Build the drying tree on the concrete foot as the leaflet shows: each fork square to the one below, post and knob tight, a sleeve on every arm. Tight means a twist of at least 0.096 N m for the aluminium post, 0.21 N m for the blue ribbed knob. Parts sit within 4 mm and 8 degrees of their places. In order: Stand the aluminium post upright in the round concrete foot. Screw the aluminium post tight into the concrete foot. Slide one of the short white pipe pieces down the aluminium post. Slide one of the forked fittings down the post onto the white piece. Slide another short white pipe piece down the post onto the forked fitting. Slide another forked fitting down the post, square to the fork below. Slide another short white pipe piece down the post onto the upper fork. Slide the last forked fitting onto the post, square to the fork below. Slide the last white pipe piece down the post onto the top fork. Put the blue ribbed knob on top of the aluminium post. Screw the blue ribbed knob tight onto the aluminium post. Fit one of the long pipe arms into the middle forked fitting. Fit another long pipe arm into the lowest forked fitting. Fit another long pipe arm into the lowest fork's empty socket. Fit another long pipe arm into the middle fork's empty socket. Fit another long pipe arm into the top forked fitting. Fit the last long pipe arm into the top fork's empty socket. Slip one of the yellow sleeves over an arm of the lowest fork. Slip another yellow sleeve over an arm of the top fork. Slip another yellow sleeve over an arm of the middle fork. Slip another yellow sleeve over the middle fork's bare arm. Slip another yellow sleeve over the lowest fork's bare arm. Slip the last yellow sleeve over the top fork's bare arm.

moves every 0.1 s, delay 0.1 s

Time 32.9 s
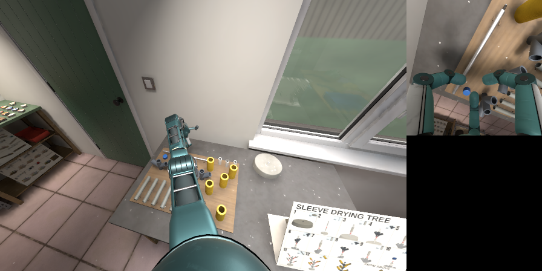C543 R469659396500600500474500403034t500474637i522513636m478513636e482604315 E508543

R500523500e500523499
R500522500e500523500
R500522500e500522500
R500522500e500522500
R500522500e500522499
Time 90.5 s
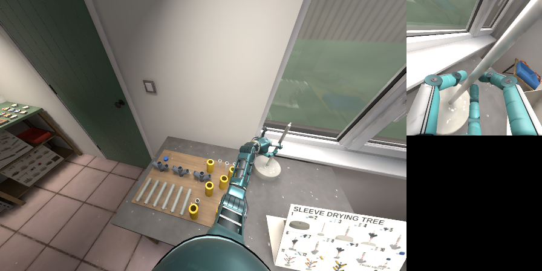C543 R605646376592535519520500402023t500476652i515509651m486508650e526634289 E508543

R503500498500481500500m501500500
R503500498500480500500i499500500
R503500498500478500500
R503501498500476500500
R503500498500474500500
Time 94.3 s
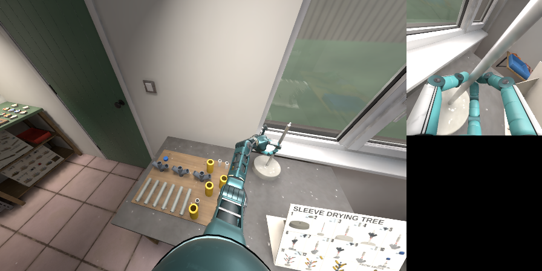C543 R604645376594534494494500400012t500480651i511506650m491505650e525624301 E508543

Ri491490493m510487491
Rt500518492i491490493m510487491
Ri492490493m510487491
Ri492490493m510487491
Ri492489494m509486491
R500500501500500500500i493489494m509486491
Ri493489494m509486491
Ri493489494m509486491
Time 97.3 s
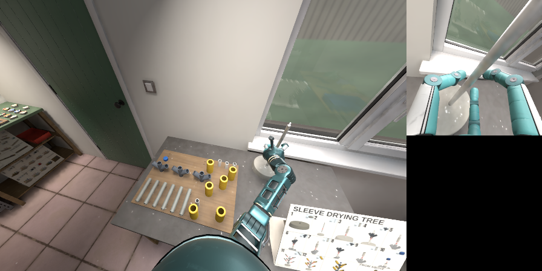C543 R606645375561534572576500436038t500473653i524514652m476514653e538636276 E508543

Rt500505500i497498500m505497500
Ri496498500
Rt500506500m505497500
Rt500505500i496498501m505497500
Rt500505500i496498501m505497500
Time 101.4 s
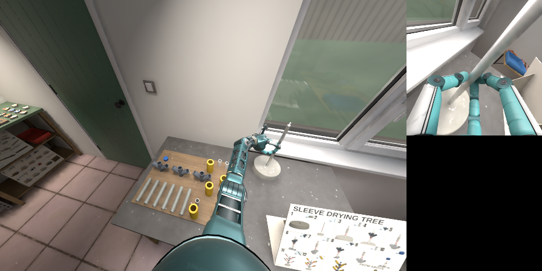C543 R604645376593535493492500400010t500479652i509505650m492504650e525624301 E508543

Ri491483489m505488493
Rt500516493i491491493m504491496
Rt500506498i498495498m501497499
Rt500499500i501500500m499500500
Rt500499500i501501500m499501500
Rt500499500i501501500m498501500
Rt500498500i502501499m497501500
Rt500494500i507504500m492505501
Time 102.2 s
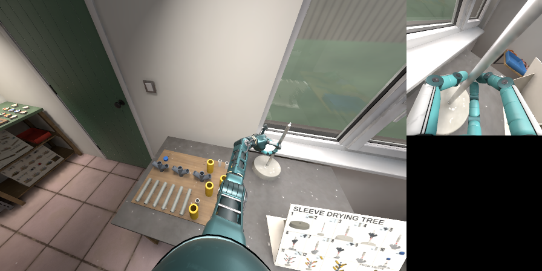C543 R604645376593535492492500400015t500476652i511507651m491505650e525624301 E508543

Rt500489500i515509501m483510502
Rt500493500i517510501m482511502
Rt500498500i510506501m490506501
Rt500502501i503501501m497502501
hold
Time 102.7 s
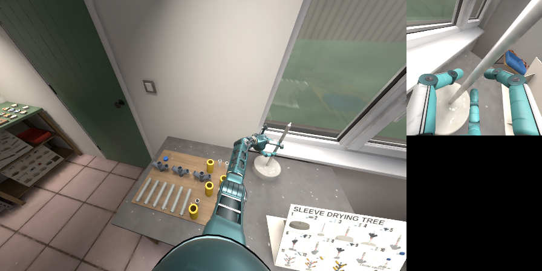C543 R604645376593535492492500400047t500468652i528516652m473516652e525623301 E508543

hold
Rt500501500
hold
R499499500
R496498501
R491496502501501499500
R483494502501501500500
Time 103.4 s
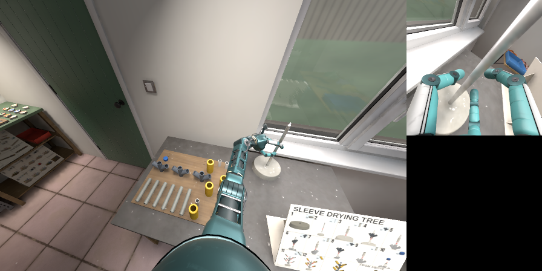C543 R603645376593535492492500400045t500470653i527515653m473515652e524624301 E508543

R475494502500500501500
R466498502499499505500
R459505502499497510500
R452514502499495517500
R448521501499493523500
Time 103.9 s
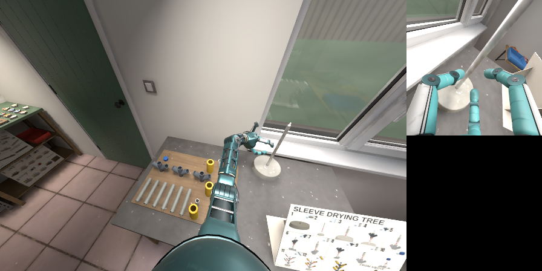C543 R585645377589545495495499400045t500470653i527515653m473515652e516628299 E508543

R444524501498489526500
R442525501498486528500
R443526499498484528500
R447528495497483526500
R456531491497486521500
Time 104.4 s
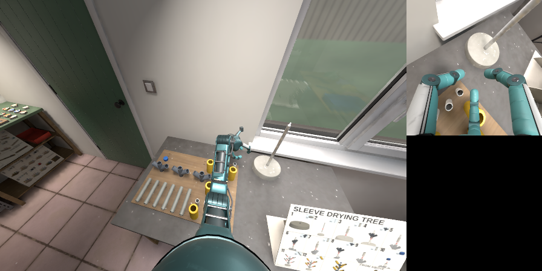C543 R553660378557582511521499402045t500470653i527515653m473515652e512635292 E508543

R466532488497489517500
R478527489497493511500
R489518492498497506500
R495510495499499503500
hold
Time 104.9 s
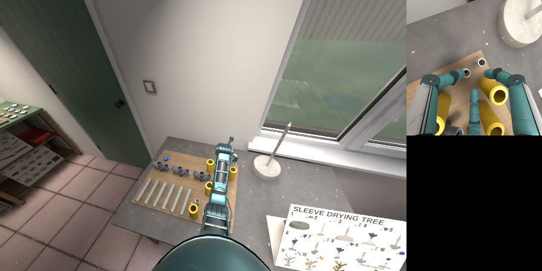C543 R538674373535593514535500407045t500470653i527515653m473515652e512639286 E508543

hold
Rt500490500i495497501m504497501
Ri496498501
Rt500490500i496497501m504498501
Rt500492500i496497501m504497501
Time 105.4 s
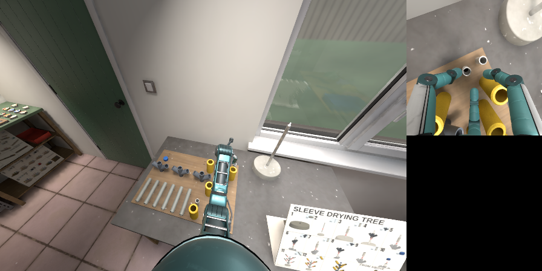C543 R538674373535593514535501407046t500461653i523514654m477513653e512639286 E508543

Ri495497501m505497501
Ri494497500m506497500
Ri493496499m507496499
Ri493496498m507496498
hold
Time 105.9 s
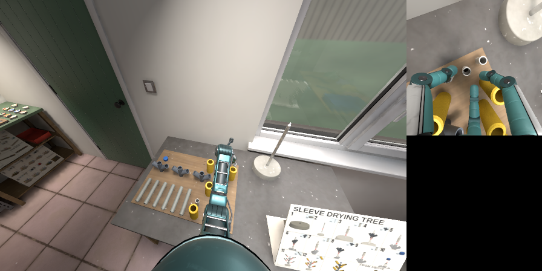C543 R538674373535593514535501406038t500454653i515509654m484509654e512639286 E508543

Ri498499499
hold
hold
R500506500499500500500
R499513500
R500519502
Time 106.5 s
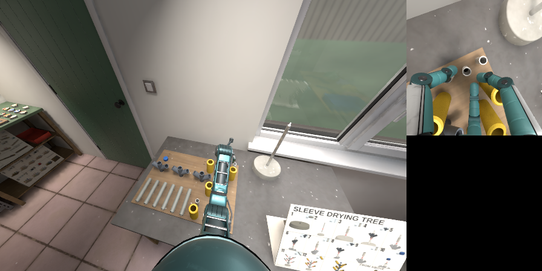C543 R538676373535593513535500406033t500454653i512507653m488507652e512639286 E508543

R502523502
R502520501
R502514501
R501507501
hold
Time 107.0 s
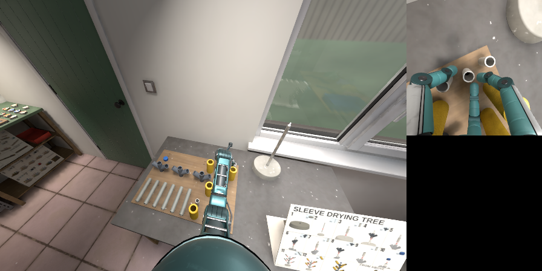C543 R539685373535593513535499406033t500454653i512507653m488507652e512640285 E508543

R500500500
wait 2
Rt500509501i494497499m505497499
Rt500505503
Rt500505503i494497499m505497499
Rt500505502
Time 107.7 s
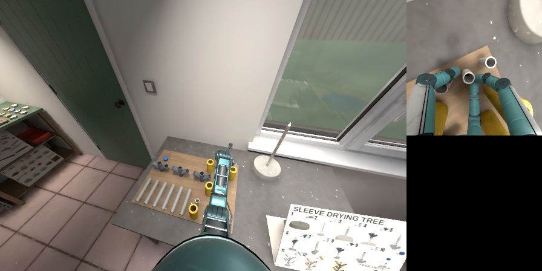C543 R539685374535593513535500406022t500460656i507504652m492504652e512640285 E508543

Rt500507501
Rt500508501
Rt500509500
Rt500510499
Rt500511499
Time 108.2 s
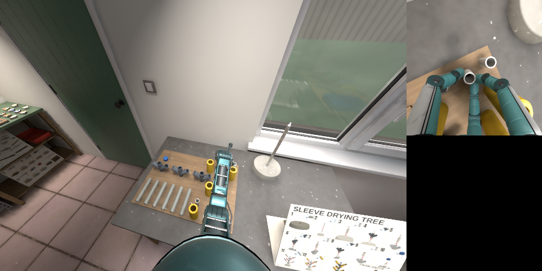C543 R539685374535593513535500406015t500470657i508504653m493504652e512640285 E508543

Rt500512498i497498498
Rt500513497i494496496m502499499
Ri492495495m503498499
R500500500i490494494m505497498
R500496500m506497497
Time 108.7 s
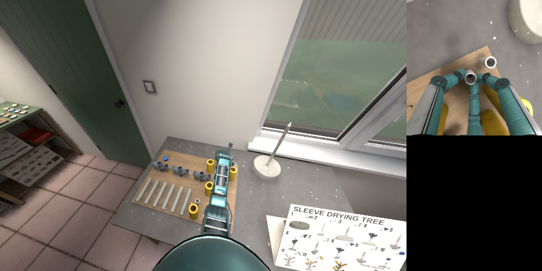C543 R539685374535593513535500407013t500473657i509505652m493504652e512640285 E508543

R500490501m507496496
R501479505501500501500
R502468509501500503500
R506456515502501505500
R513449519502502505500
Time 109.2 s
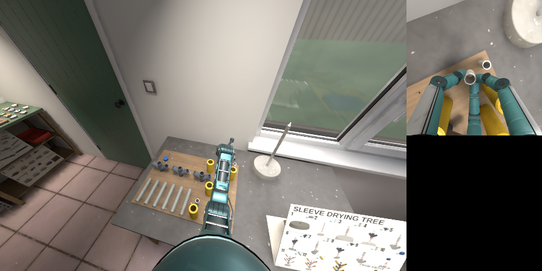C543 R540671378531594515535503406013t500473657i508505652m494504652e514636291 E508543

R523446518500504505500
R531447514499505504500
R538446509498506503500
R542447504497506503500
R541445502498506503500
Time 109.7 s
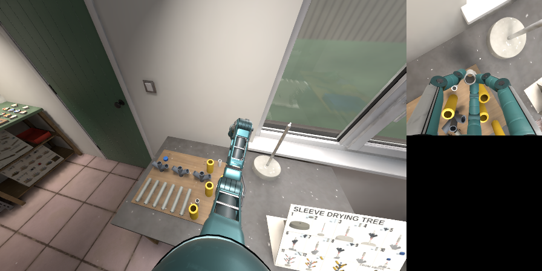C543 R558642384525596510526503403013t500473657i508505652m494503652e527617306 E508543

R538444501499505503500
R538443500499505503500
R538444498499504502500
R538444495500504502500
R536444493501504501500
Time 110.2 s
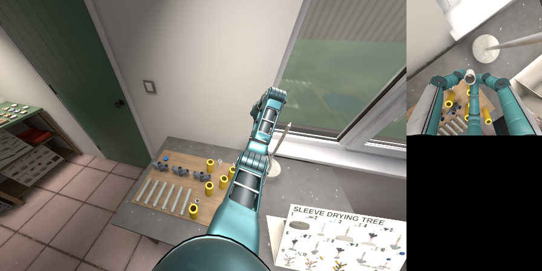C543 R579611383521598506517503401012t500473658i508505652m494503652e542589312 E508543

R536443493502504500500
R535446492502504500500
R536455489502504499500
R536469486501505499500
R531487486499505499500
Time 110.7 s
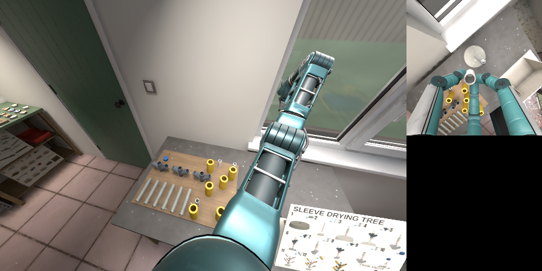C543 R599585377522597507509505400012t500473658i508505652m494503652e553561309 E508543

R522501489499503499500
R512508494499502499500
R504508499
R500504501
R499502500
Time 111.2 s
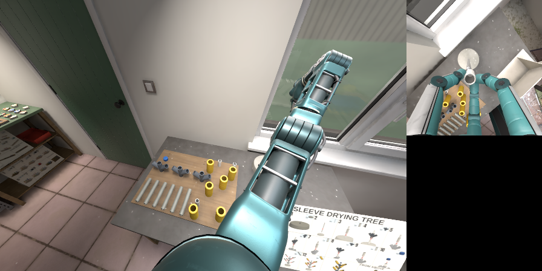C543 R605587374523597505505504400012t500473658i508505652m494503652e555559306 E508543

hold
hold
hold
hold
R499501500504500497500
R498503500508500494500
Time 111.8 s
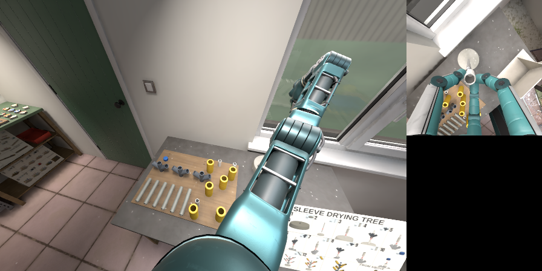C543 R605587374523597505505504400012t500473658i508505652m494503652e555564307 E508543

R498507499507499495500
R499507500
R500509500501500500500
R500513500
R500518499
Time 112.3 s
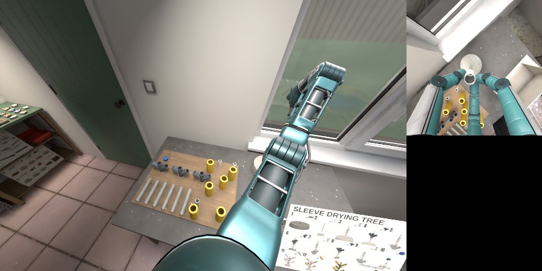C543 R605592374529595514506513401012t500473658i508505652m494503652e555578307 E508543

R500522500
R500526500
R500530500500500499500
R499530501500501493500
R498528502501502485500
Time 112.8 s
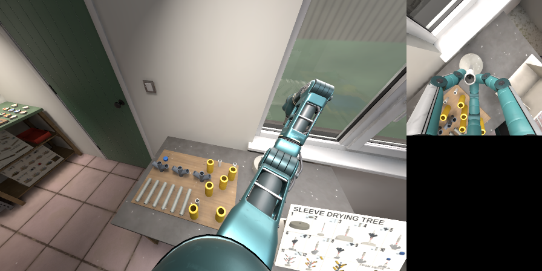C543 R605605374530594514506512401012t500473658i508505652m494503652e553591305 E508543

R497526501501503476500
R496524501502505467500m501499500
R496528501502505467500m501499499
R497535500501503475500i492495495m503499498
R499543500501501485500m504498498
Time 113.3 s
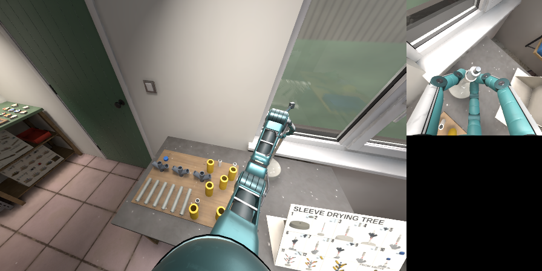C543 R604620374572569513505512401014t500473658i508505652m492505653e535620300 E508543

R500550500501501493500i492496496m505497498
R501554500i494497497
R501555501
R501555501
R501554501
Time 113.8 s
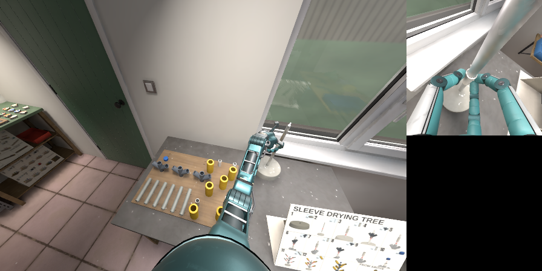C543 R604647374578561512505513401014t500473658i508505652m491505653e530630293 E508543

R501550500i495497498
R501548500i496498498m505497498
R501542500m504498498
R501532500
R501523500i496498498m503498498
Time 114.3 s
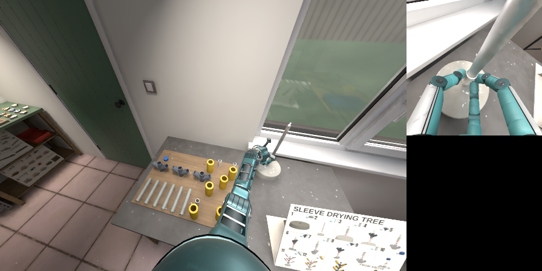C543 R604673374578561512505512401015t500473658i508505653m491505653e529630292 E508543

R501514500500499500500
R501508500
hold
hold
hold
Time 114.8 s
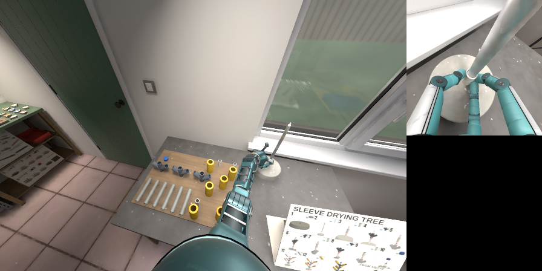C543 R604678374578561513506512401015t500473658i508505653m491505653e530629293 E508543

Rt500494499i504503500m497502500
Rm496503500
Rt500495498i504503500m495503500
Rt500493499i503502500m498501500
Rt500493498i501500500
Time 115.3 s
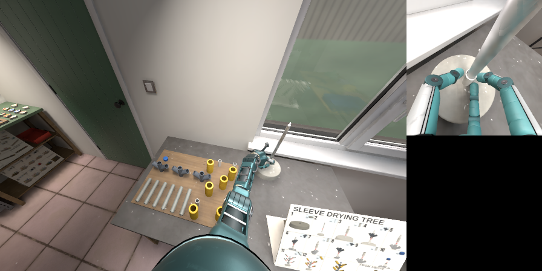C543 R604678374578561513506513401026t500466656i513507652m487507653e530629293 E508543

Rt500493498m501499500
Rt500493498
Rt500491499
Rt500490499
Rt500492499i499500500
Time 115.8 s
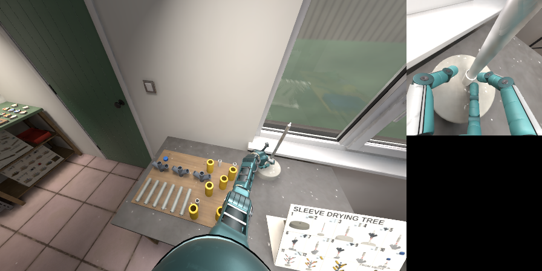C543 R604678374578561513506513401034t500452653i513507652m488507653e530629293 E508543

hold
hold
R496497500
R491493499
R484487498499499499500
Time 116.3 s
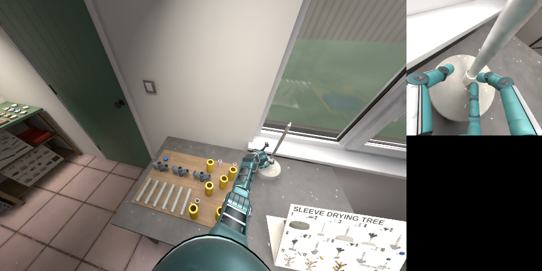C543 R602677374578561513506513401037t500448653i512507652m488507653e528631291 E508543

R478482499497497496500
R473480502492492492500
R473480505488486487500
R473481510484480481500
R472482514481476477500
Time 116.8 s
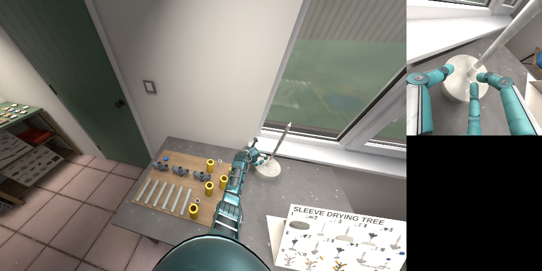C543 R588666376585548521528492404037t500448653i512507652m488507653e520638286 E508543

R471483516481474476500
R469485516481473475500
R468486515481472475500
R467487513482472475500
R467488512483472475500
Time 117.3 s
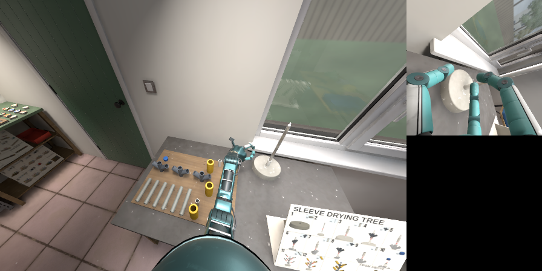C543 R571657386582520553554442439037t500448653i512507652m488507653e514642281 E508543

R468490510484472474500
R468491509485471474500
R468490507486470474500
R468491504488470474500
R467491502490469474500
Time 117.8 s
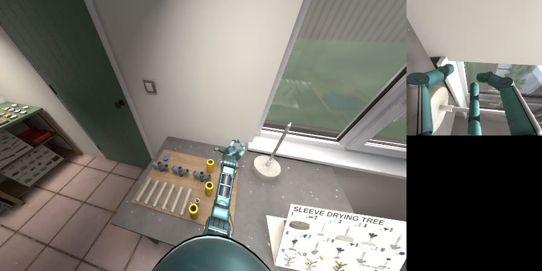C543 R551652391548506587536408487037t500448653i512507652m488507653e512645276 E508543

R466493500492469474500
R467494499493471475500
R479496499496482484500
hold
R499500500500499499500
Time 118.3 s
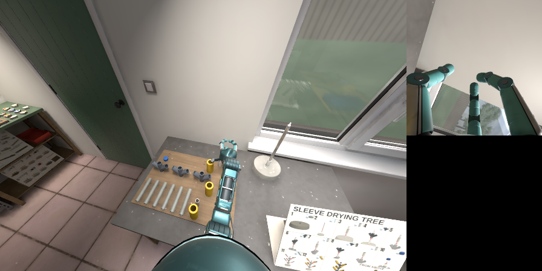C543 R537649391513506599505400505037t500448653i512507652m488507653e512646274 E508543

hold
hold
R483499497499487489500
R466498494497474477500
R460498492498470473500
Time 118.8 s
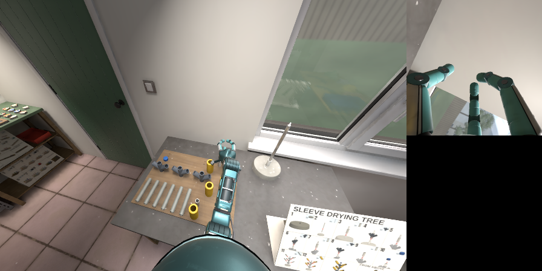C543 R530649389494507600486401506037t500448653i512507652m488507653e512646273 E508543

R458499491500469472500
R458500489502469472500
R458502487503469472500
R459504485504469473500
R460505484506469473500
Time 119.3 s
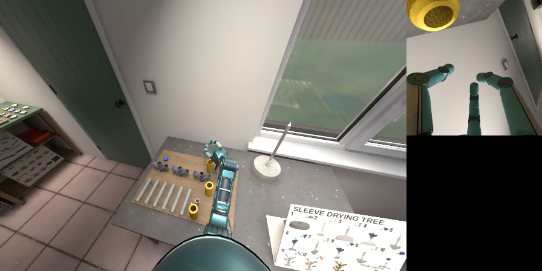C543 R505650382446521582441422481037t500448653i512507652m488507653e510647272 E508543

R462507482508469473500
R463510480508469473500
R466513478509470474500
R468516477510470474500
R470520475510469474500
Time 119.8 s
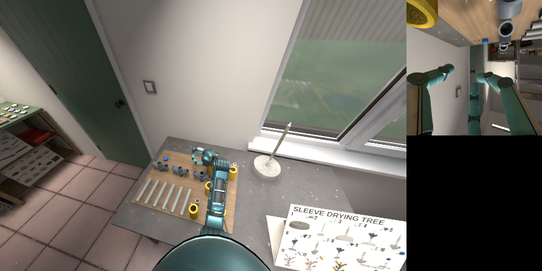C543 R485656370424545548436463433037t500448653i512507652m488507653e507648270 E508543

R473523475510469475500
R478523477510471477500
R482522479509474480500
R488516485507482485500
R493510491504489491500
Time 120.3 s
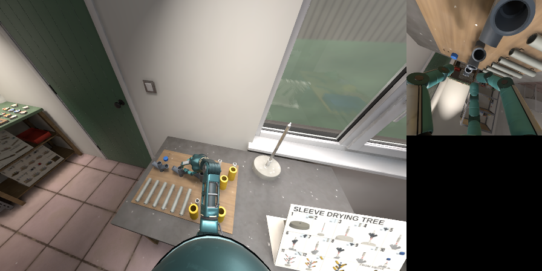C543 R473668358431569521469497405037t500448653i512507652m488507653e504649267 E508543

R497505496502494496500
hold
hold
hold
R496504501
R492509503500500499500
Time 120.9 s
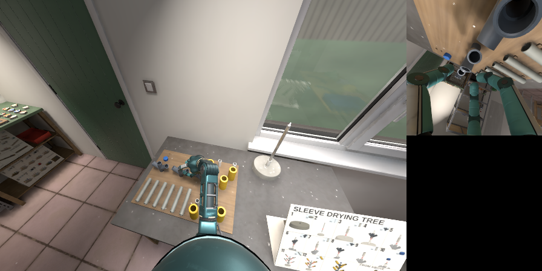C543 R473670357432571518474500403037t500448653i512507652m488507653e503649266 E508543

R487514505
R485517506
R487515505
R491510503
R495505502
